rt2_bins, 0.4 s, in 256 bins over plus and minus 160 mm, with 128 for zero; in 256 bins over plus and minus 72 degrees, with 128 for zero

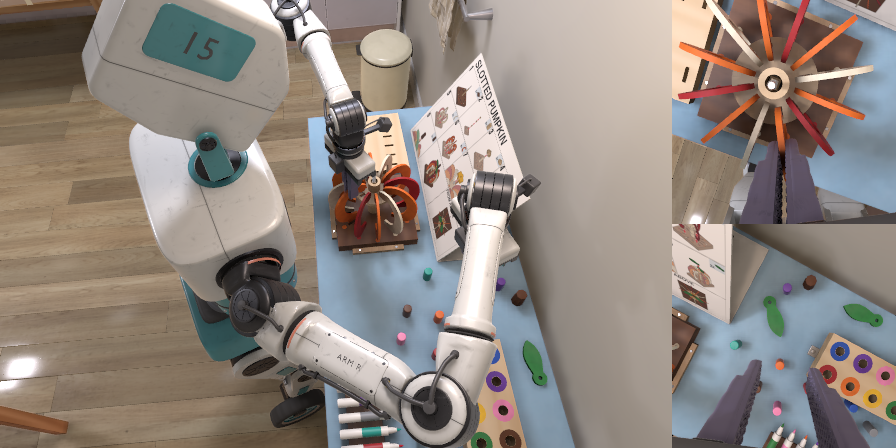R 443 -280 303, 14 0 -99, 0 -100 0, 47. L 330 44 177, 0 0 -100, 17 -99 0, 5. Base. Camera 83 -537 1138, 16 47 -87, 91 -41 -6

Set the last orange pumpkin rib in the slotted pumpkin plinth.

0 128 128 128 128 128 128 162 129 128 120 128 129 128 255 128 128 128
